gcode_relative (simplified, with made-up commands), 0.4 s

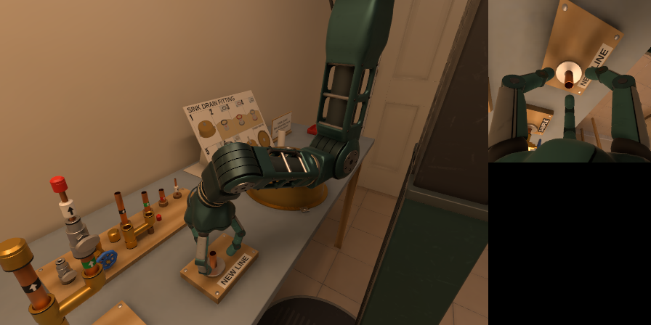R 229 235 60, 0 1 -100, -99 12 0, 57, tips 0 -37 153, 32 18 153, -32 18 153. Base. Camera -42 510 467, 51 -74 -44, -82 -57 1

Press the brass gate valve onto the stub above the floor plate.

G91 G1 X34.6 Y19.4 Z36.7 A0.0 B-0.2 C0.8 S56.2
